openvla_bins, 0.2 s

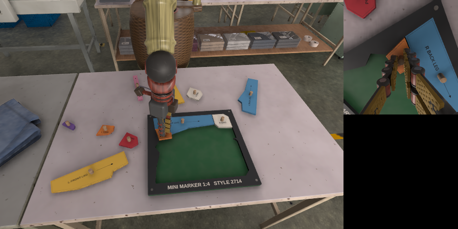R -31 58 682, -1 65 76, 37 -70 61, 10. Base. Camera 1401, 1 -65 -76

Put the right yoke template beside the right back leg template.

127 129 131 128 128 128 0 128 128 128
